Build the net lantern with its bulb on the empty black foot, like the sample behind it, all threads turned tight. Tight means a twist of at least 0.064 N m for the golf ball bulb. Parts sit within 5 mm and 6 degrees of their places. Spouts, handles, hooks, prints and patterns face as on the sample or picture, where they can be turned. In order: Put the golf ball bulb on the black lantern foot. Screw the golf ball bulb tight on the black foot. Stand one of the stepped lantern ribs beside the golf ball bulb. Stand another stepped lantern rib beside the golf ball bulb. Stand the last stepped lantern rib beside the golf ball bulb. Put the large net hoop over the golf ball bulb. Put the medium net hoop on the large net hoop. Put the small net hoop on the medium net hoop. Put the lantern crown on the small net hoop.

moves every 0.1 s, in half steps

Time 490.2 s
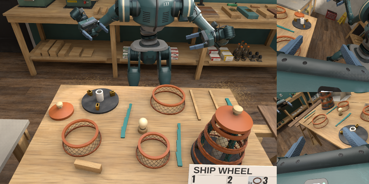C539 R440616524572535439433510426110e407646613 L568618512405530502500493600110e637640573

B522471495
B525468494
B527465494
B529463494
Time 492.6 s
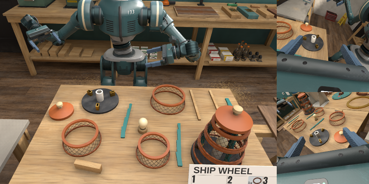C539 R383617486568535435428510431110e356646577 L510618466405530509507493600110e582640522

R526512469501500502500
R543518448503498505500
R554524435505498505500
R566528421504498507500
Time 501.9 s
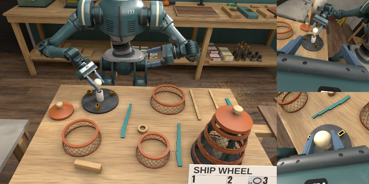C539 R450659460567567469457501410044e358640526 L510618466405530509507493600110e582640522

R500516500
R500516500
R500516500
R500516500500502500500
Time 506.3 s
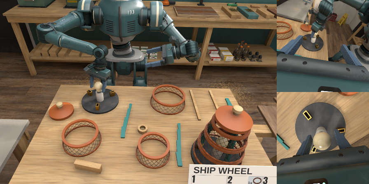C539 R446666461488599490405492530064e380600490 L510618466405530508507493600110e582641522

R507500506528386478500e465518519
R503500503513380489500
R502500500503378497500
R500498500498378500500
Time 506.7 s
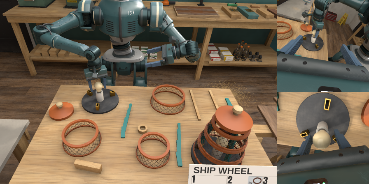C539 R446666462502600500409502458064e376602492 L510618466405530509507493600110e582641522

R500500500498378501500
R500500500498380501500
R500502500498380500500e500494500
R500500500498380500500
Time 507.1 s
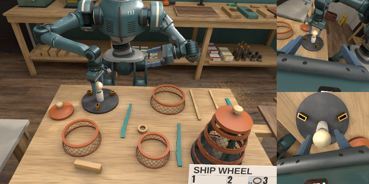C539 R447666462502600500483500401064e376602492 L510618466405530509507493600110e582641522

R498500500498378500500
R500500500498380500500
R500500500498378500500
R500500500498378500500e502494499
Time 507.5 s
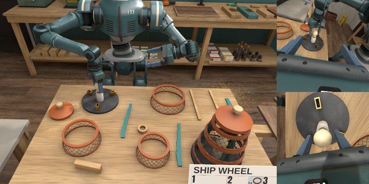C539 R446666462502600500556499417064e376601492 L510618466405530509507493600110e582640522

R500500500498380500500
R500500500498380500500
R500500500498378500500
R500500500496380501500e502492499
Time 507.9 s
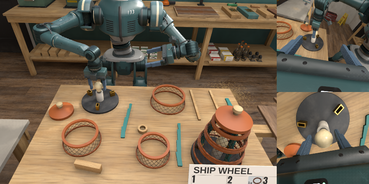C539 R446666462502600500599498489064e376601492 L510618466405530509507493600110e582640522

R500500500496380499500
R500500500498378500500
R500500500500394502500
R500500500500436502500
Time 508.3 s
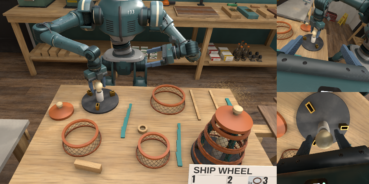C539 R446666462502600500573499568064e376600492 L510618466405530509507493600110e582640522

hold
hold
R502500500
R506502501500500500497
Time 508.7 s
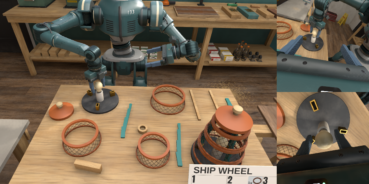C539 R446666462501600500560499580064e377600492 L510618466405530509507493600110e582640522

hold
R502502500500500500497
R500500500500502500497
R500500500500500500497
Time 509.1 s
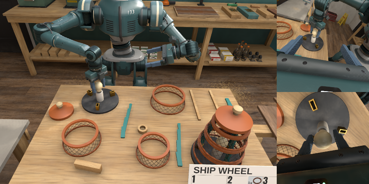C539 R447666462501600500560499580058e377600491 L510618466405530509507493600110e582640522

R500500500500500500497
R500500500500500500497
R500500500500500500497
R500500500500500500497
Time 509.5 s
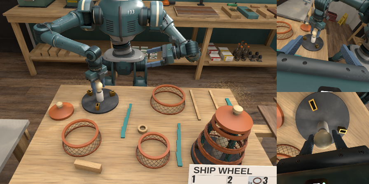C539 R447666462501600500560499580052e377600491 L510618466405530509507493600110e582640522

R500500500500500500497
R500500500500500500497
R500500500500500500497
R500500500500500500497
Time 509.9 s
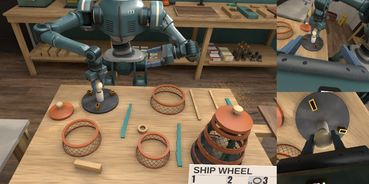C539 R447666462501600500560499580046e377600491 L510618466405530509507493600110e582640522

R500500500500500500497
R500500500500500500497
hold
R500500500500508500497
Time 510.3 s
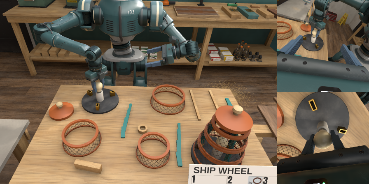C539 R447666462501600500560499580044e377600491 L510618466405530509507493600110e582640522

R500500500500546500500
R500500500500586500500
R500500500502608499497e500498500
R500500500502614499500
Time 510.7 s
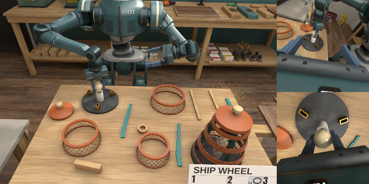C539 R447667462502600500595499531044e377600491 L510618466405530509507493600110e582640522

R500500500502614500500
R500500500502614500500
R500500500502614499500
R500500500502614499500
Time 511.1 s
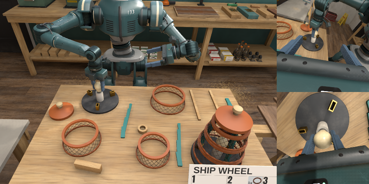C539 R447667462502600500587498451044e377601492 L510618466405530509507493600110e582640522

R500500500502614500500
R500500500502614500500
R500500500502614500500e500500500
R500500500502612500500
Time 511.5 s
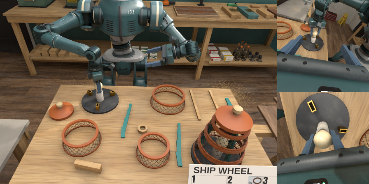C539 R447667462502600500525499403044e377602492 L510618466405530509507493600110e582640522

R500500500502614500500
R502500500502614499500
R502500499502614499500e502498499
R500500498504614499500
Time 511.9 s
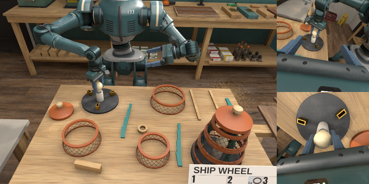C539 R447667462502600499446500416044e376602492 L509618466405530509507493600110e582640522

R500500498504614499500
R500500498502614500500
R500500498502614500500
R500500498502614499500
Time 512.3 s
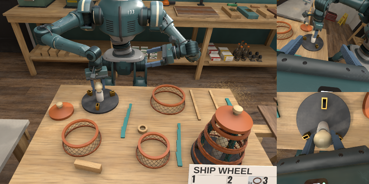C539 R447667462501600500404501471044e377603492 L510618466405530509507493600110e582640522

R500500498502614499500
R500500498502614500500
R500500498502614500500
R500500498502614500500e500500500
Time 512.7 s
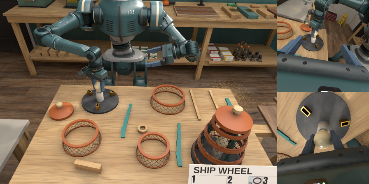C539 R447667462502600500413501550044e377605492 L510618466405530509507493600110e582640522

R500500498502616500500
R500500498502614500500
R500500498502614500500
R500500500502606500500
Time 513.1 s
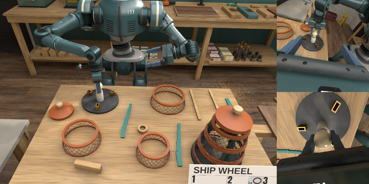C539 R447667462501600499487501599044e377606492 L510618466405530509507493600110e582640522

R500500500502570500500
hold
hold
hold
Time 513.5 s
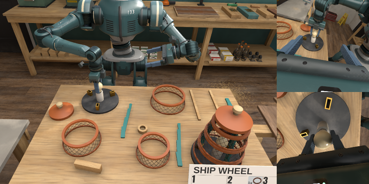C539 R447667462501600499508501600044e377606492 L510618466405530509507493600110e582640522

R500500500500500498513 L517508498503496495460
L538516495507490489460
R500500500502500500500 L564526490512482484460
R500500500502492500500 L581534488515478479460
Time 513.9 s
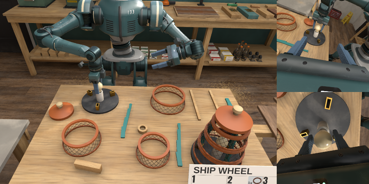C539 R447667462502600500508500600057e376607492 L517621465407536504499488599087e586638526

R500500500500454500500 L600542484518474474460
R500500500498414500500e498488500 L610546485521470472464
R500500500498392501500 L617548484521468470500
R500498500498386501500 L619548484522468468500
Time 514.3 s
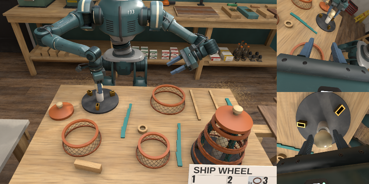C539 R447667462501600500450501586057e377605492 L542631461418556490472475593047e595630535

R500500500498388500500 L619548484521466470500
R500500500498386500500 L619548484519466472500
R500500500498386500500 L619548484517464471500
R500500500498386500500 L619546484517464473500
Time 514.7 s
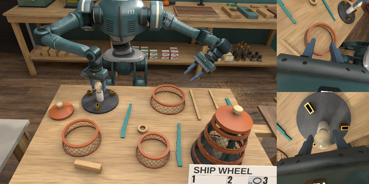C539 R447667462502600500405502532057e377604492 L564640459433572482448472581042e600622541

R500500500498388501500e498490500 L621546485515462473500
R500500500498388501500 L621546485512460474500
R500500500498386500500 L621546485510460474500
R500500500498386500500 L621544485508458475500
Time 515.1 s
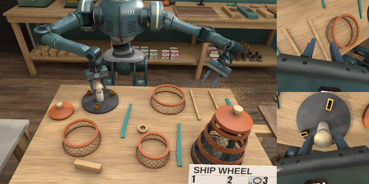C539 R447667462502600500416501445057e377603492 L592651455456585472421478557042e602618543

R500500500498386500500 L621544485508458475500
R500500500498386500500e502490499 L623544485505456477500
R500500500498388500500 L621544485503458476500
R500500500498386501500 L618544486503458476500
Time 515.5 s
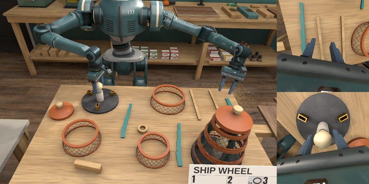C539 R447667462502600500482500402057e377602492 L618660453481592466405491529042e602617542

R500500500498386501500 L599542488505464481500
R500500498498386500500 L578540490504470484500
R500500500498386500500 L547538492503482488500
R500500500498386500500 L522534495
